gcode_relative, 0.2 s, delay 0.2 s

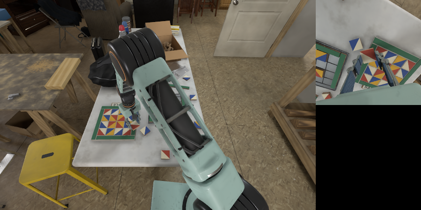R 434 325 88, 0 0 -100, -71 70 0, 47. Base. Camera -3 142 799, 64 6 -77, 9 -100 0

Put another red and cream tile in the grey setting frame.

G91 G1 X39.0 Y-40.2 Z-7.6 A-0.3 B0.2 C-12.8 S43.5
